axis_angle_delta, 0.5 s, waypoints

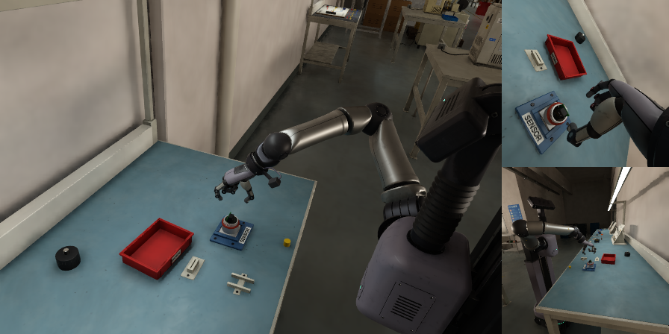R 502 -71 920, 1 -2 -100, 90 43 0, 39, tips 13 4 97, 13 74 98, 5 37 62, -9 34 55. Base. Camera 180 600 1515, 32 -77 -54, -89 -44 10

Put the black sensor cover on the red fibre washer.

position: 0.0 0.1 0.8; rotation: 0.83 0.55 -0.13 0.9; gripper: 3.9; thumb: 0.0 0.0 0.0; index: 0.0 0.0 0.0; middle: 0.0 0.0 0.0; ring: 0.0 0.0 0.0
